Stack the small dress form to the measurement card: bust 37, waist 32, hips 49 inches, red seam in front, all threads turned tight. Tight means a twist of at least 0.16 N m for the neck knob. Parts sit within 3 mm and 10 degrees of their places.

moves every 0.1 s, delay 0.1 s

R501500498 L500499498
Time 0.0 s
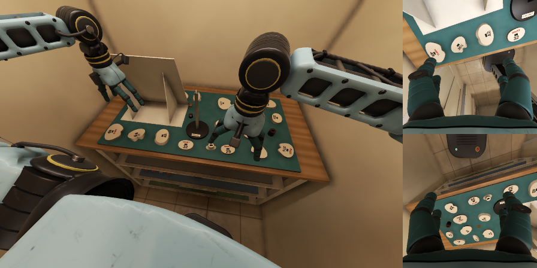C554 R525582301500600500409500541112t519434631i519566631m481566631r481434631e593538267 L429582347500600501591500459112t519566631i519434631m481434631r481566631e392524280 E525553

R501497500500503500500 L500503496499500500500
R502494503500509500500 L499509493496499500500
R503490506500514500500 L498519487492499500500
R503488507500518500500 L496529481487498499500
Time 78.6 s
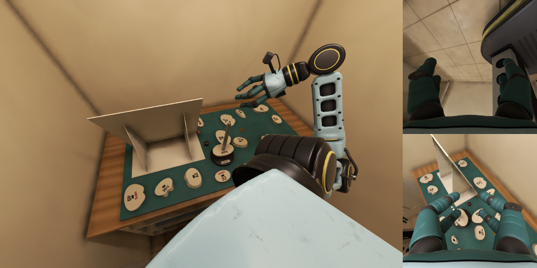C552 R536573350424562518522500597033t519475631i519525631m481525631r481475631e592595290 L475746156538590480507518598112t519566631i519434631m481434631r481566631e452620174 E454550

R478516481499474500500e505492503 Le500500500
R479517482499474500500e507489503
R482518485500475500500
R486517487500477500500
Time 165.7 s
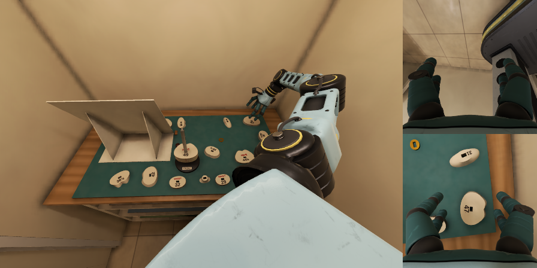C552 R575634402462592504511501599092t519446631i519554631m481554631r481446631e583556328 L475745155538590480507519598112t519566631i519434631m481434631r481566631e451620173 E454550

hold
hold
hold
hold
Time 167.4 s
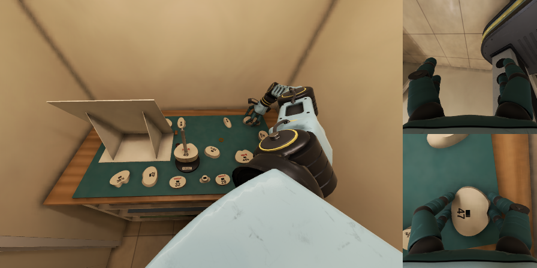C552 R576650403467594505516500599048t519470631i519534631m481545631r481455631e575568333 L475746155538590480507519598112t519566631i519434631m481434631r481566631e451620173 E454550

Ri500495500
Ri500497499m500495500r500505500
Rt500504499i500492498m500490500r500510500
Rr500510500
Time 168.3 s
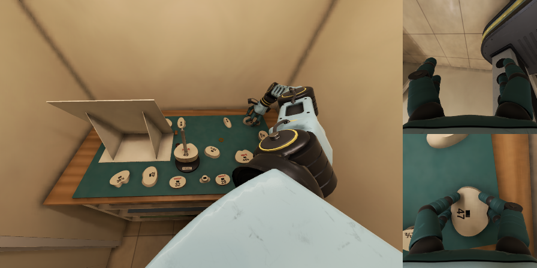C552 R576650403467594505516500599030t519476630i519522630m481544631r481456631e575568333 L475746155538590480507519598112t519566631i519434631m481434631r481566631e451620173 E454550

R508499497500512500500
R510499497500515500500r500509500
R510500497500517501500m500491500
R510500498500518501500
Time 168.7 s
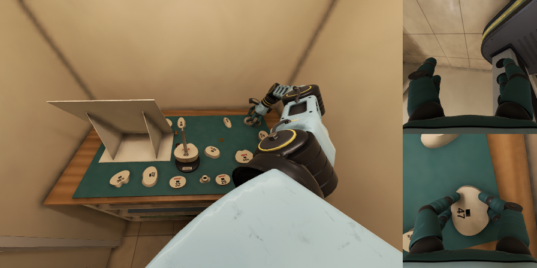C552 R579650403468594510528500596030t519476630i519522630m481544631r481456631e579565331 L475746155538590480507519598112t519566631i519434631m481434631r481566631e451620173 E454550

R509500498500518500500
R508500498499518500500
R509500497499518500500
R509500498500519501500
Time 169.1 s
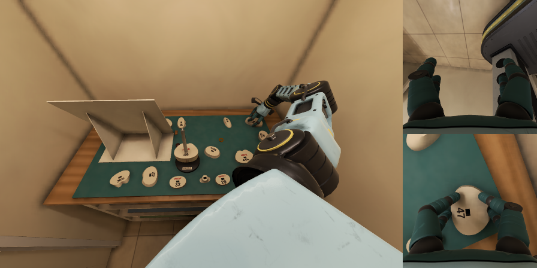C552 R581650403470594515544500590030t519476630i519522630m481544631r481456631e581562329 L475746156538590480507519598112t519566631i519434631m481434631r481566631e451620173 E454550

R509500497500519500500
R508500498500519500500
R508499498500518500500
R508499498500518501500
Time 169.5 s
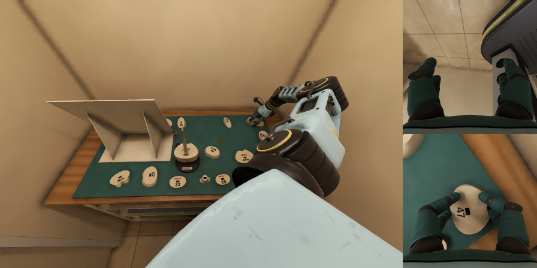C552 R584650403473594521561500579030t519476630i519522630m481544631r481456631e584558328 L475746156538590480507518598112t519566631i519434631m481434631r481566631e451620173 E454550

R508500497500518501500
R508500497500518501500
R508500497499518500500
R509500497499518500500
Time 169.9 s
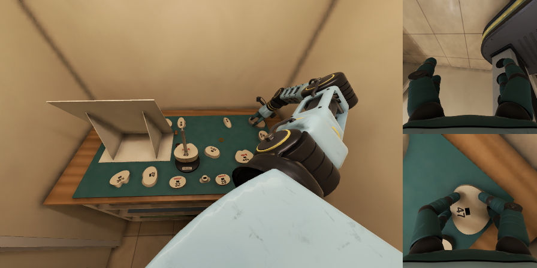C552 R587650402477594526576500565030t519476630i519522630m481544631r481456631e585555327 L475746156538590480507518598112t519566631i519434631m481434631r481566631e451620173 E454550

R509500497499518500500
R509500497500518500500
R510500496500518500500
R510500496500518500500
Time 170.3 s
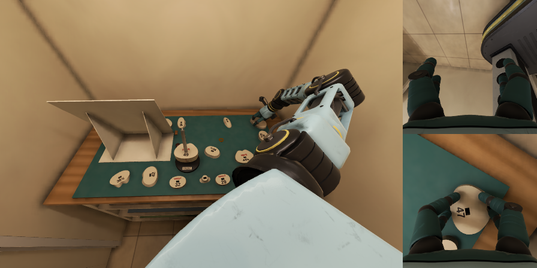C552 R590650402484594530589500547030t519476630i519522630m481544631r481456631e587552325 L475746156538590480507519598112t519566631i519434631m481434631r481566631e451620173 E454550

R510500496500516500500
R508500496500513500500
R506500497
R503500498500504501500
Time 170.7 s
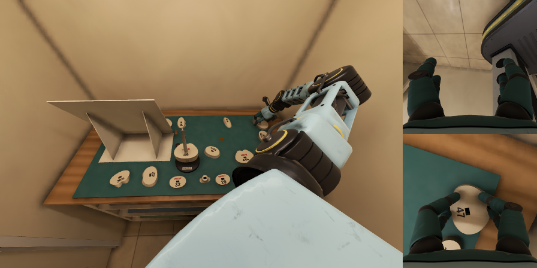C552 R594650401490594533595500531030t519476630i519522630m481544631r481456631e587550325 L475746156538590480507518598112t519566631i519434631m481434631r481566631e451620173 E454550

hold
hold
hold
hold
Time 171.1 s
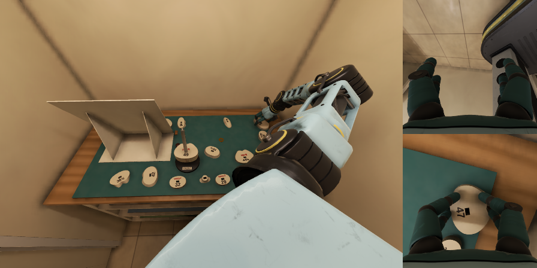C552 R594650401490594533596500528030t519476630i519522630m481544631r481456631e587550325 L475746156538590480507519598112t519566631i519434631m481434631r481566631e451620173 E454550

R499500499
hold
R499499499t500497501i500503501m500493501r500508501
Rt500486502i500515503m500500501r500500501
R499498499t500474501i500528502m500508500r500492500
Rt500473500i500529500m500511500r500490500
R499498500501499501500m500511500r500490500
R499499499504499502500m500506500r500495500
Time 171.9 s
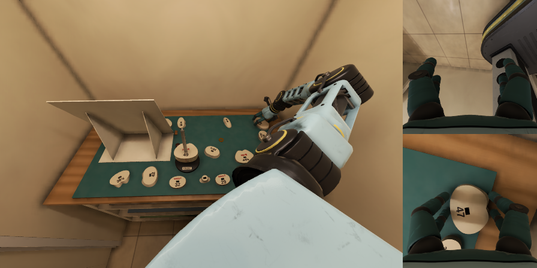C552 R594650401490594533596501529076t519453632i519545632m481550631r481450631e587550325 L475746155538590480507519598112t519566631i519434631m481434631r481566631e451620173 E454550

R500499499507498503500e506500493
R500499498509498504500i500502500
R502497499510498505500
R503498498510498505500
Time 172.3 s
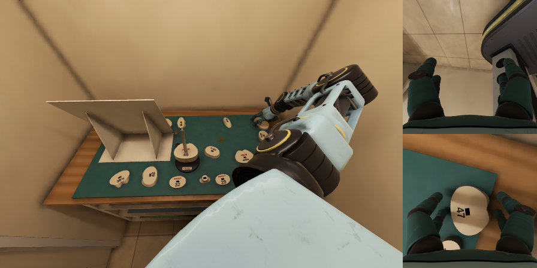C552 R594650401486591539595502531094t519445631i519555631m481555631r481445632e589549322 L475745155538590480507519598112t519566631i519434631m481434631r481566631e450620173 E454550

R502499498511497505500
R501500497511497506500
R500501497511497506500
R500501497510498506500
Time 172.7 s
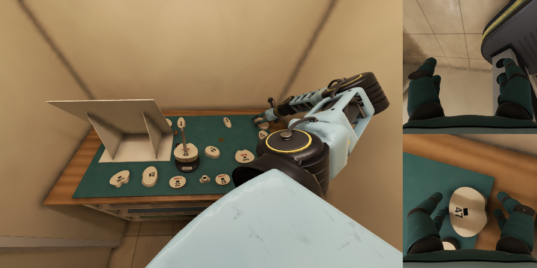C552 R595649401480586548594503533094t519445631i519555631m481555631r481445631e593552318 L475745155538590480507518598112t519566631i519434631m481434631r481566631e450620173 E454550

R499501497510498506500
R499501498510498506500
R499501498510498507500
R500501498510498507500
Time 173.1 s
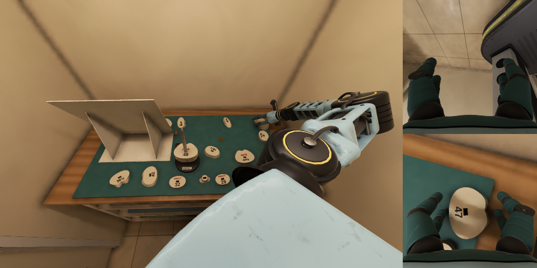C552 R595650400473577558593506536094t519445631i519555631m481555631r481445631e599561309 L475745156538590480507518598112t519566631i519434631m481434631r481566631e450620173 E454550

R500501498510498507500
R501501498510498506500e503531479
R500501498510498506500
R500501498509498506500
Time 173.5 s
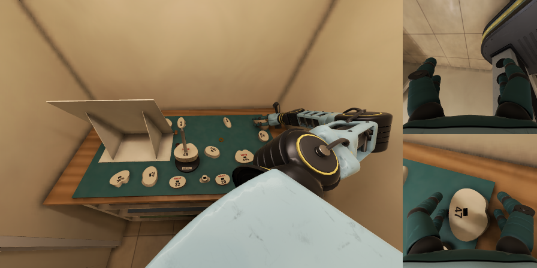C552 R595650400466569564592508539094t519445631i519555631m481555631r481445631e600567304 L474745156538590480507518598112t519566631i519434631m481434631r481566631e450620173 E454550

R500501498t500511500i500488500m500489500r500511500
R499501499504499503500e497516493
R499501499t500511500i500488500m500489500r500510500
Rt500511500i500488500m500496500r500498500
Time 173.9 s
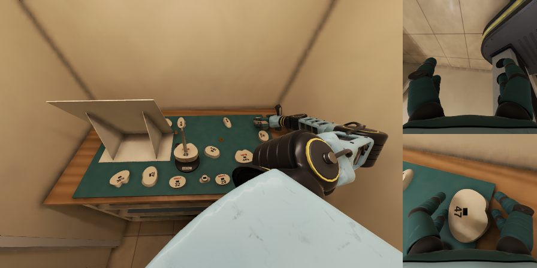C552 R595650400461562569590510541076t519454631i519546631m481548631r481452631e599576300 L474746156538590480507518598112t519566631i519434631m481434631r481566631e451620173 E454550

R500500499500500500500t500511500i500488500m500502500r500497500
Rt500511500i500488500
Rt500499500i500499500m500496500r500504500
R499499500t500503499i500493499m500486500r500514500
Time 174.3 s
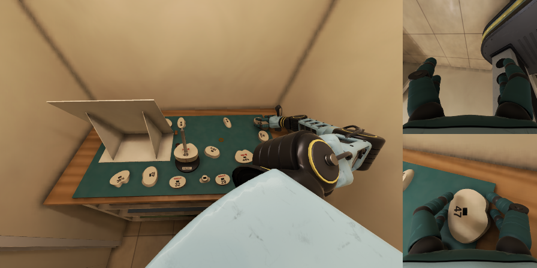C552 R595651400461561569590511542052t519466631i519535631m481549631r481450631e599576299 L474746156538590480507518598112t519566631i519434631m481434631r481566631e451620174 E454550

Rt500504499i500493499m500485500r500515500
Ri500493499
R499498499
R499496499
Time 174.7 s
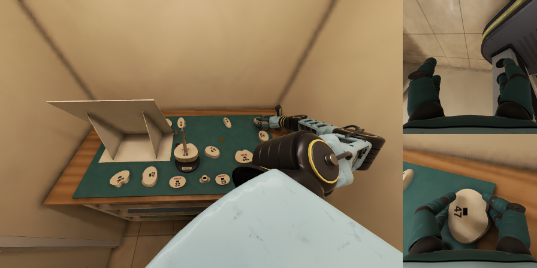C552 R595651400461561569590511541041t519470631i519527630m481546631r481452631e599576299 L474746156538590480507518598112t519566631i519434631m481434631r481566631e451620174 E454550

R499493499e502500496
R499490500e502499495
R499487499e503497494
R499486499e504495494 Le501500501
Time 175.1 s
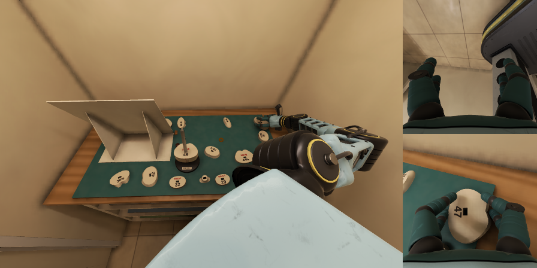C552 R595649400461561569590511541040t519470630i519527630m481546631r481452631e600576298 L474745156538590480507518598112t519566631i519434631m481434631r481566631e451620173 E454550

R499488499e503495495
R499492500e502498497
R499495500
hold
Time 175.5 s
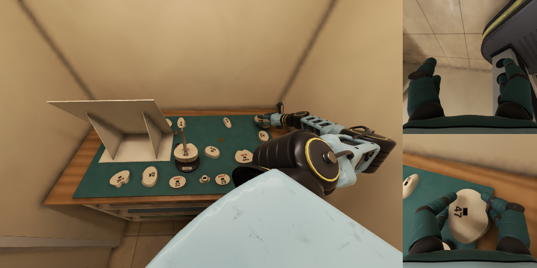C552 R595645400461561569590511541040t519470630i519527630m481546631r481452631e601574297 L474745156538590480507518598112t519566631i519434631m481434631r481566631e450620173 E454550

hold
hold
hold
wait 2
R499486499500499500500e503495497
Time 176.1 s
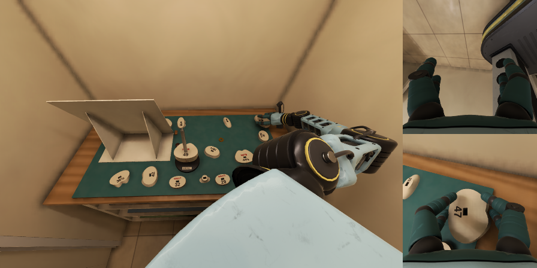C552 R595645400461561569590511542040t519470630i519527630m481546631r481452631e601574297 L474745156538590480507518598112t519566631i519434631m481434631r481566631e450620173 E454550

R497471498500498500500e506490490
R495453496500496500500e509481485
R491441494500494499500e511473483 Le502500502
R484434491500492499500e511467483
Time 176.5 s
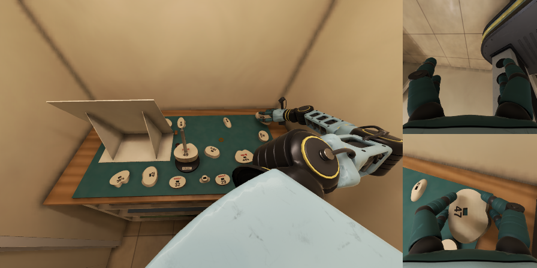C552 R594636399460561568589511544040t519470630i519527630m481546631r481452631e602572294 L474746155538590480507518598112t519566631i519434631m481434631r481566631e451620173 E454550

R477433488500490500500e510465482
R468435484500488500500
R463439480501487501500
R456444476501486501500
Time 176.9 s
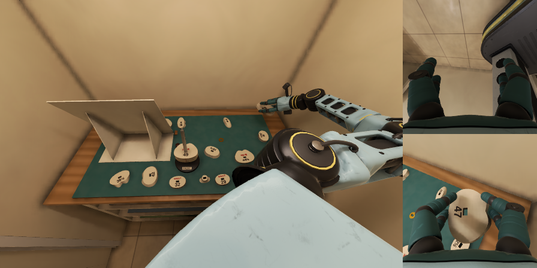C552 R586613394452562562583510554040t519470630i519527630m481546631r481452631e606558287 L474746156538590480507518598112t519566631i519434631m481434631r481566631e451620173 E454550

R451450473500485501500
R447456470500484500500
R443461469500484500500
R441467467500484501500
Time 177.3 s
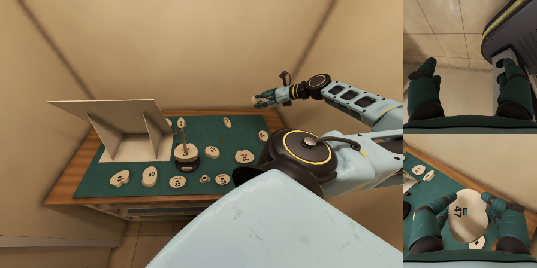C552 R572599387444562555575510565040t519470630i519527630m481546631r481452631e607552282 L474746156538590480507518598112t519566631i519434631m481434631r481566631e451620174 E454550

R439471466500484501500
R438475465500483501500
R437478465500483501500
R436481464500483501500
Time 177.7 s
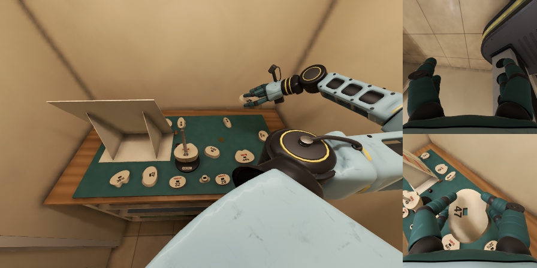C552 R551589374435562543561510579040t519470630i519527630m481546631r481452631e607547277 L475746156538590480507518598112t519566631i519434631m481434631r481566631e451620174 E454550

R436484464500483501500
R435487463500483501500
R435489463500483501500
R434490463499483501500
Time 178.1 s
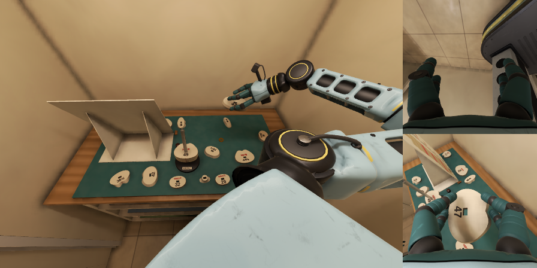C552 R530585362428562531546510588040t519470630i519527630m481546631r481452631e607544279 L475746156538590480507518598112t519566631i519434631m481434631r481566631e451620174 E454550

R434492463499483501500
R434494463499482501500
R435495463500482501500
R435497463500481501500
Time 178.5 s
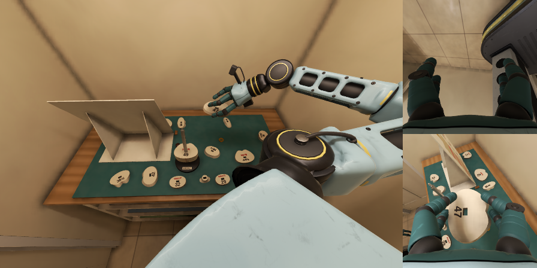C552 R512583352424562518531510594040t519470630i519527630m481546631r481452631e606543285 L475746156538590480507518598112t519566631i519434631m481434631r481566631e451620174 E454550

R435498463500481501500
R437501465500481501500
R442503468500481501500
R455506475500483501500
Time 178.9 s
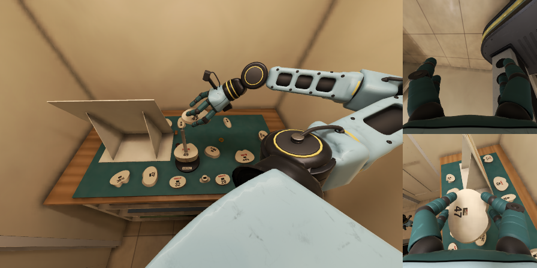C552 R490583339422562500509510599040t519470630i519527630m481546631r481452631e601542304 L475746156538590480507518598112t519566631i519434631m481434631r481566631e451620174 E454550

R469507482500486501500
R484505490500491501500
R493503495500495501500
hold
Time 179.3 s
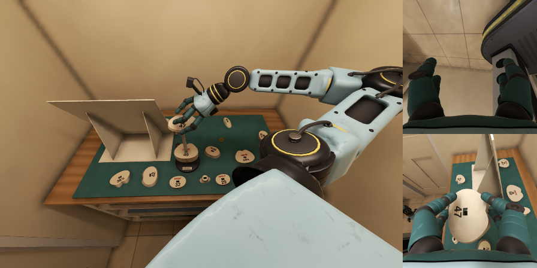C552 R483585334422562491496510599040t519470630i519527630m481546631r481452631e597545312 L475746156538590480507519598112t519566631i519434631m481434631r481566631e451620173 E454550

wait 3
R500499499
hold
hold
R498500498
R497500497
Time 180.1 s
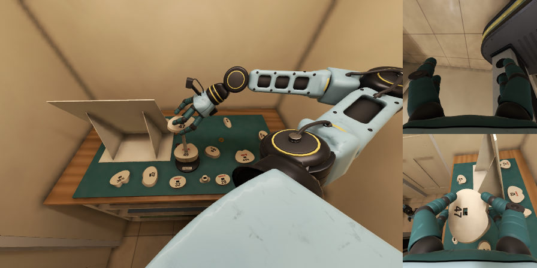C552 R482585334422561490495510599040t519470630i519527630m481546631r481452631e597545312 L475746156538590480507518598112t519566631i519434631m481434631r481566631e451620174 E454550

R498501497
R499502498
hold
R500503499
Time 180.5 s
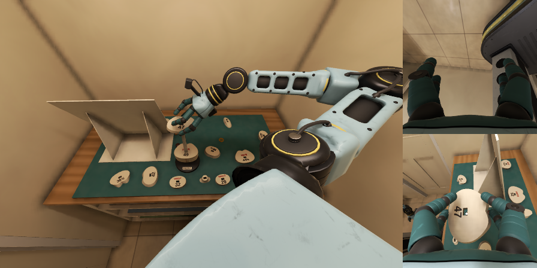C552 R482586333422561490495510599040t519470630i519527630m481546631r481452631e596545313 L475746156538590480507518598112t519566631i519434631m481434631r481566631e451620174 E454550

R500506499
R500509499
R500511499
R500511499
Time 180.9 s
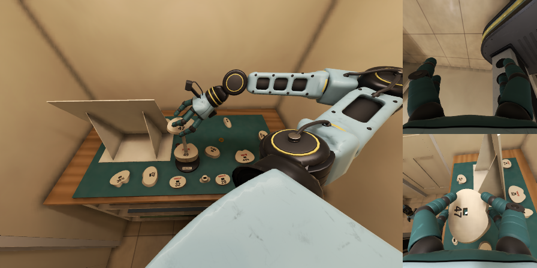C552 R482588333422561490495510599040t519470630i519527630m481546631r481452631e596545313 L475746156538590480507518598112t519566631i519434631m481434631r481566631e451620174 E454550

R500511499
R500513499
R500518499
R500526500
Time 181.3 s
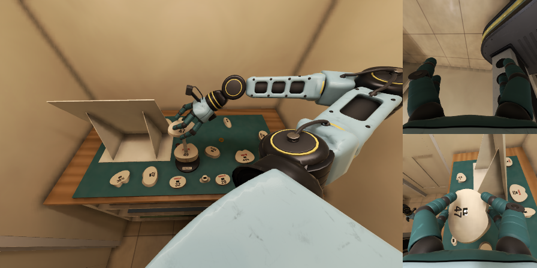C552 R482591333422561490495510599040t519470630i519527630m481546631r481452631e596545313 L475746156538590480507518598112t519566631i519434631m481434631r481566631e451620174 E454550

R500537500
R500547499
R500555499
R500560499
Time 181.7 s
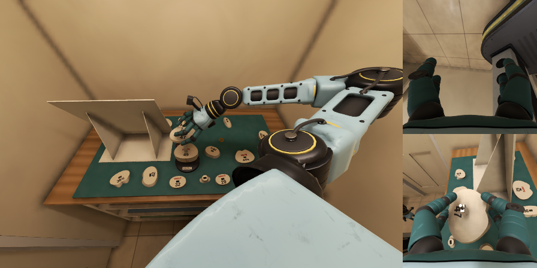C552 R482601333422561490495510599040t519470630i519527630m481546631r481452631e594546316 L475746156538590480507518598112t519566631i519434631m481434631r481566631e451620174 E454550

R500558499
R500552499
R500540499
R500529499500500499500t500499500i500501500r500512500
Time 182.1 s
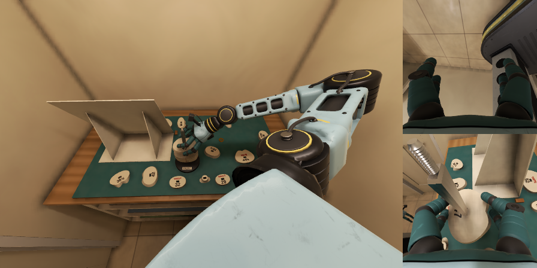C552 R482620333421561490495510599040t519470630i519527630m481546631r481452631e590550322 L475746156538590480507518598112t519566631i519434631m481434631r481566631e451620173 E454550

Rt500492501i500509501m500494500r500506500
Rt500481502i500522502m500504501r500497501
Rt500475500i500528501m500510500r500491500
Ri500522500m500511500r500490500
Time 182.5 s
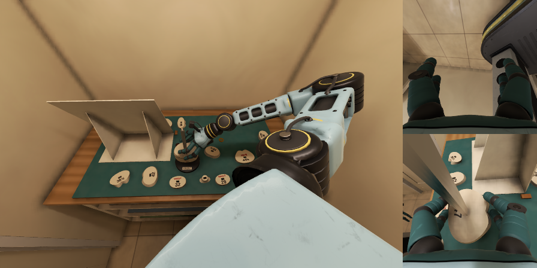C552 R482627333422561490495510599057t519462632i519535632m481548631r481452631e588553324 L475746156538590480507519598112t519566631i519434631m481434631r481566631e451620173 E454550

Rt500490499i500513499m500508499r500493499
Rm500503500
Rm500501500r500499500
hold
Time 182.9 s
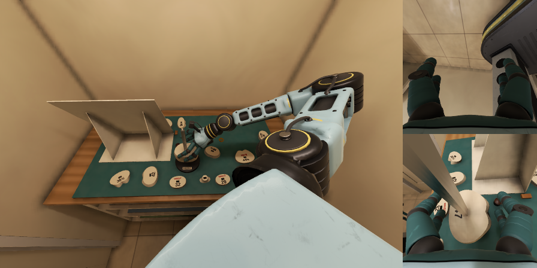C552 R482627333422562490495510599097t519443631i519556632m481557631r481443631e588553324 L475746156538590480507518598112t519566631i519434631m481434631r481566631e451620173 E454550

R506495500
R516487500t500501500r500501500
R528478500t500505500i500496500m500496500r500505500
R537470500500498500500
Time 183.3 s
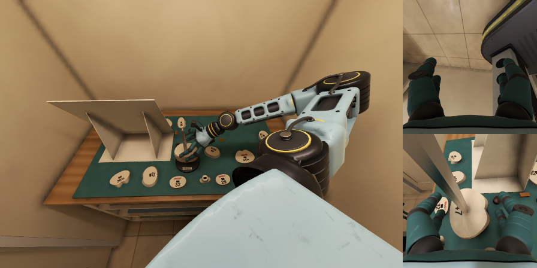C552 R486624333422562490495510599095t519444631i519556632m481557631r481444631e591550320 L475746155538590480507519598112t519566631i519434631m481434631r481566631e452620173 E454550

R533469499500493499500t500504500m500496500r500505500
R521472497501486497500t500504500i500496500m500496500r500505500
R505477495502480495500i500496500m500496500
R494481494503477493500m500496500
